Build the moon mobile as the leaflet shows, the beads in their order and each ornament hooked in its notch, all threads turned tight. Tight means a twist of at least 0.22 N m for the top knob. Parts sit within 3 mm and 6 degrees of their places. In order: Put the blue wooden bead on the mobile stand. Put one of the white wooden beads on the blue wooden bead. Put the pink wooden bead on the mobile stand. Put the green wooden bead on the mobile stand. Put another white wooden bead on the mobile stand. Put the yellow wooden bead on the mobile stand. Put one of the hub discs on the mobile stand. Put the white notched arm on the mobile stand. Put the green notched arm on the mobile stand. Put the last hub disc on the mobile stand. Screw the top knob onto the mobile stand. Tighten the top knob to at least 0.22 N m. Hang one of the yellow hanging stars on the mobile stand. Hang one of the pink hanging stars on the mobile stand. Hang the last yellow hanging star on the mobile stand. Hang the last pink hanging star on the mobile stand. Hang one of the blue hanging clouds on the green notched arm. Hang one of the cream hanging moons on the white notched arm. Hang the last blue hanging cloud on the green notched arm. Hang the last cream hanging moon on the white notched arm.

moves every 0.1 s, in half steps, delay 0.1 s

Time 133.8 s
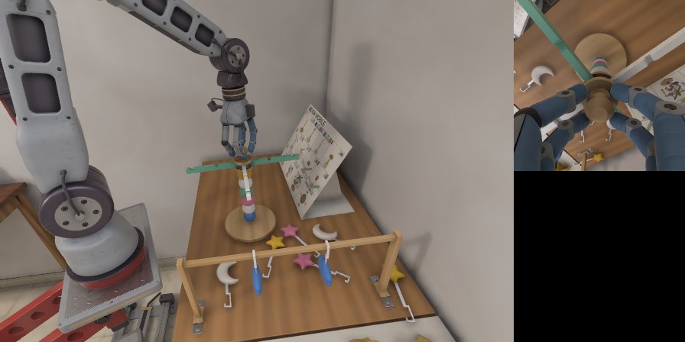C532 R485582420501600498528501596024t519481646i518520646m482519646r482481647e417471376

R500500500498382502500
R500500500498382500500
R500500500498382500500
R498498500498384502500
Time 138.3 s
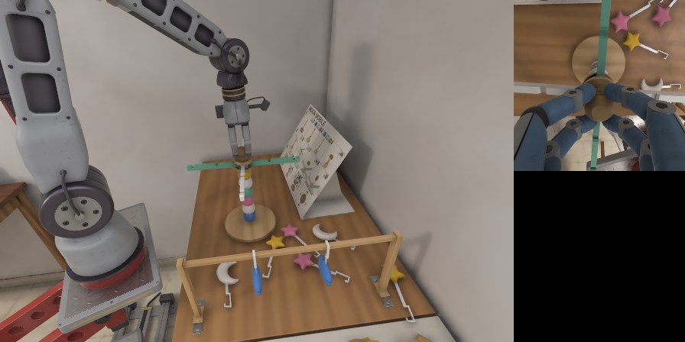C532 R485582420501600499512499401008t519489645i518512646m482510646r482490646e417471376

R500500500500512500500
R500500500500526500500t499511495i500480490m500482491r500521489
R500500500500532500500t499513494i500478489m500479490r500523488
R500500500500532500500m500479489
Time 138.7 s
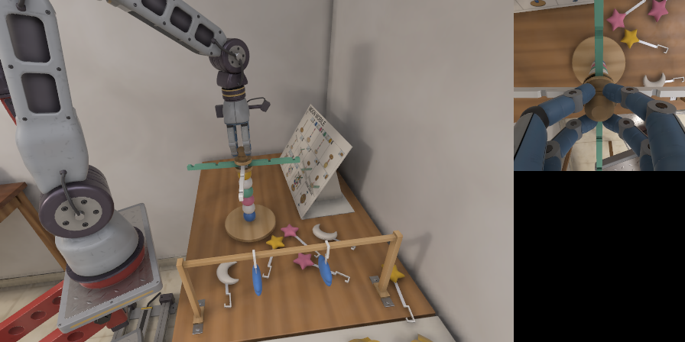C532 R485582420501600499501499400007t519489646i518511646m482510646r482490646e417471376

R500500500500532500500t499514493
R500500500500532498500m500479489
R500500500500522498500
hold
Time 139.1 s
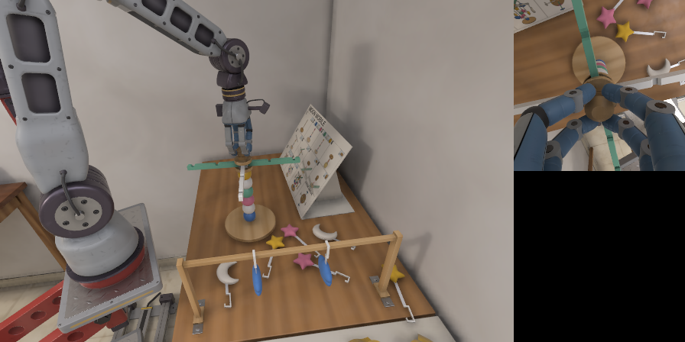C532 R485582420501600499479499402005t519489645i518510645m482510645r482491646e417471376

hold
Rt499513494m500480490r500521489
Rt499503500i500490497m500490497r500511496
Rt499480507i500517506m500517506r500485505
Rt499455507i500538507m500538507r500452506
Rt499447503i500558502m500558502r500445504
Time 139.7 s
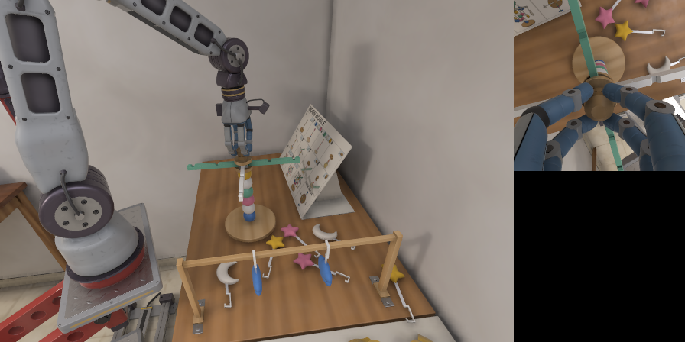C532 R485581420501600499478499402021t519480650i518516649m482516648r482486648e417471376

Rt500462497i500541498m500542498r500451496
Rt500477494i500531494m500532494r500472494
Rt500487495i500515495r500486495
Rt500492497m500509497
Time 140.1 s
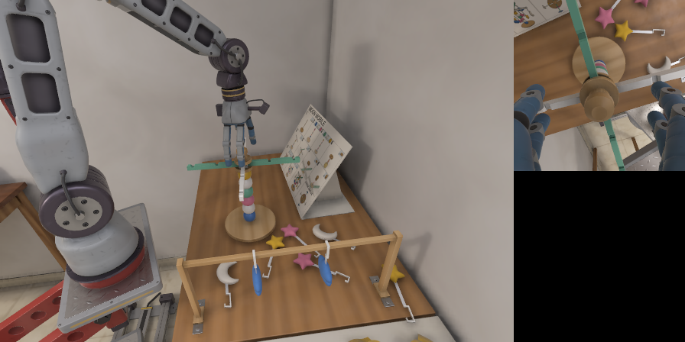C532 R485582420501600499478499403126t519428648i518571648m482571648r482428648e417471376

hold
hold
R500508500502484502500t500502500i500499500r500501500
R502518498503470503500t500507500i500496500m500496500r500504500
